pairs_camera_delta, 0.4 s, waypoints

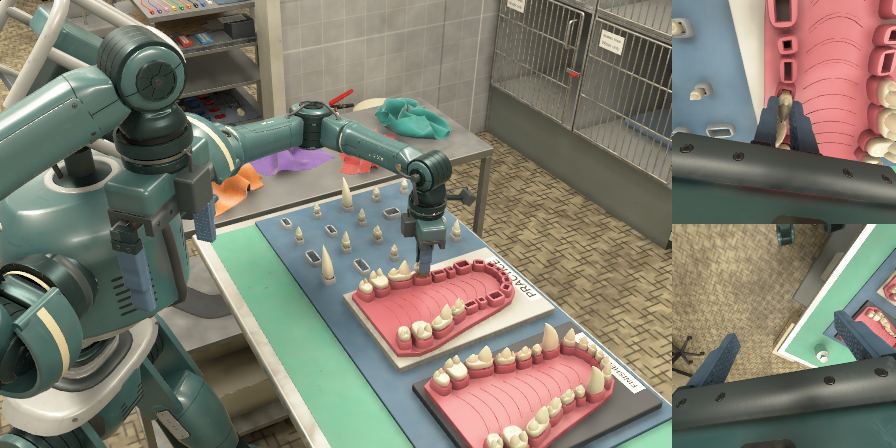R -163 39 711, 1 82 57, 35 -53 77, 110. L 169 77 1351, 1 82 57, 14 56 -81, 14. Base. Camera 910, -1 -82 -57

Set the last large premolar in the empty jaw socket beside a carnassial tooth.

L: position x=+0 y=+11 z=+8 rotation rx=+0.0 ry=+0.0 rz=+0.1 grip=-14 | base forward=+0 left=+0 turn_left=+0.0
